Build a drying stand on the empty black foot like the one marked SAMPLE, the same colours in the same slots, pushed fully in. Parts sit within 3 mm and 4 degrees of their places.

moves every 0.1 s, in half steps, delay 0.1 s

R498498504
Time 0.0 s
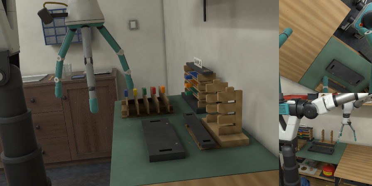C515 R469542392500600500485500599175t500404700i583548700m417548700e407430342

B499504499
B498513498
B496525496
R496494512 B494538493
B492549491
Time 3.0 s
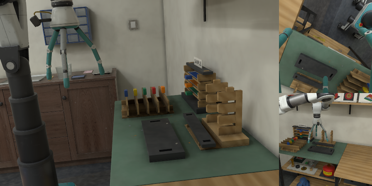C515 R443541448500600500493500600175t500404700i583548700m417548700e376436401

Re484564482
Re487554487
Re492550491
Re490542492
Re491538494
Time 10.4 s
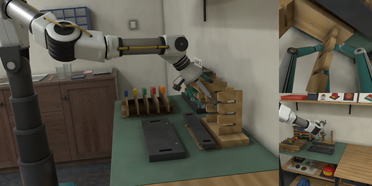C515 R563588491557582504493500600015t500490701i512510700m488510700e439514455

Rt500517492i494486495m507483494
Rt500515492i494483494m508480493
hold
hold
hold
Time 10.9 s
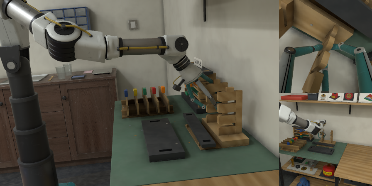C515 R563589492557582504493500600014t500486700i512505699m488505699e439514455

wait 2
R498486504
R496476505
R487454506
R472440509
R444438513
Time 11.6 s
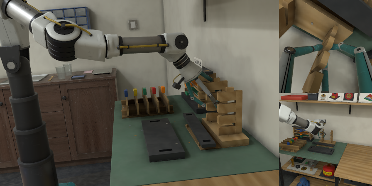C515 R562585492557582504493500600014t500486700i512505699m488505699e438513453

R414450515
R387468521
R369484523
R358496528
R355502530e433508434
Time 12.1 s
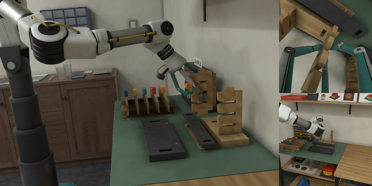C515 R541578496558582504493500600014t500486700i511505698m488505699e428515439

R353506532
R356510532
R361514532
R369514531
R394510524
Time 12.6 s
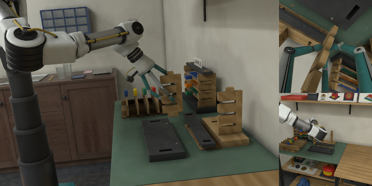C515 R517580501558582504493500600014t500486700i511505698m488505699e416517430

R421506521
R453504512500500500500
hold
hold
hold
